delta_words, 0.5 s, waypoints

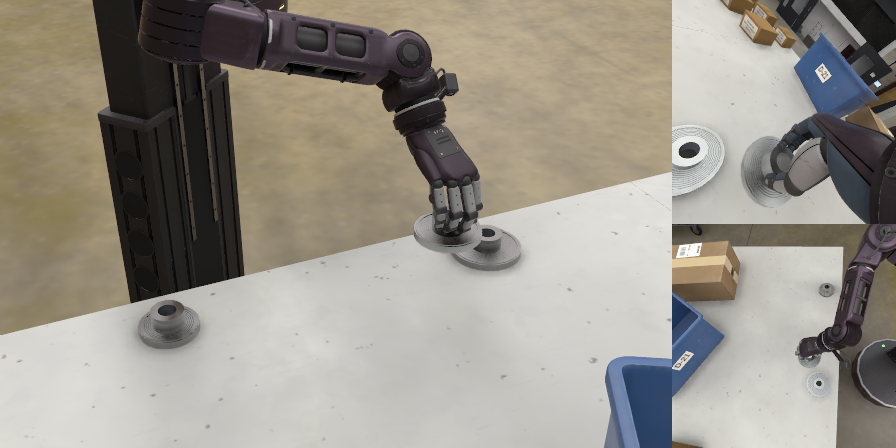R 138 581 932, 0 100 -1, 57 0 -82, 32, tips 13 16 104, 18 60 105, 4 61 105, -11 55 102, -24 56 92. Camera 685, -1 54 84, 100 1 0

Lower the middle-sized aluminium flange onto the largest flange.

R right 63 down 18 away 76 tipaway 0 close 15t500515497i499492498m500495499r500498499l500500500
